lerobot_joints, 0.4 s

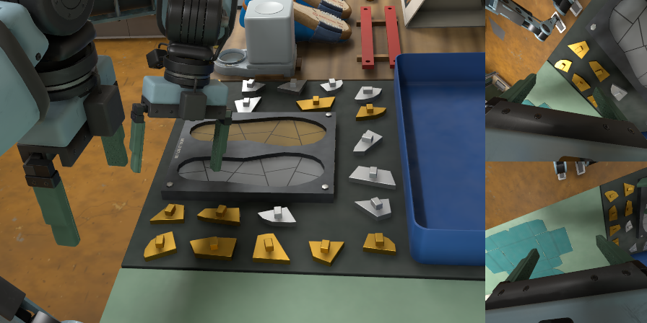R joints 145 36 -81 108 -63 105 -103, 424 -145 299, 0 0 -100, 0 100 0, 110. L joints 110 47 -71 122 103 -86 22, 399 123 130, -15 -34 -93, 78 53 -32, 110. Torso joints 360. Base. Camera 715 -589 695, -23 77 -60, 97 23 -9
{"right_j1.pos": 145.1, "right_j2.pos": 36.1, "right_j3.pos": -81.4, "right_j4.pos": 107.7, "right_j5.pos": -63.1, "right_j6.pos": 105.1, "right_j7.pos": -103.2, "right_grip.pos": 100, "left_j1.pos": 109.9, "left_j2.pos": 46.5, "left_j3.pos": -71.4, "left_j4.pos": 122.1, "left_j5.pos": 103.2, "left_j6.pos": -85.8, "left_j7.pos": 21.7, "left_grip.pos": 100, "t1.pos": 359.7, "forward.pos": 0.0, "left.pos": 0.0, "turn_left.pos": 0.0}

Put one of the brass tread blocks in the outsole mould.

{"right_j1.pos": 145.0, "right_j2.pos": 36.1, "right_j3.pos": -81.4, "right_j4.pos": 107.8, "right_j5.pos": -63.1, "right_j6.pos": 105.0, "right_j7.pos": -103.2, "right_grip.pos": 100, "left_j1.pos": 122.2, "left_j2.pos": 35.9, "left_j3.pos": -85.2, "left_j4.pos": 123.8, "left_j5.pos": 100.7, "left_j6.pos": -83.9, "left_j7.pos": 20.7, "left_grip.pos": 100, "t1.pos": 360.1, "forward.pos": 0.1, "left.pos": 0.3, "turn_left.pos": 0.0}
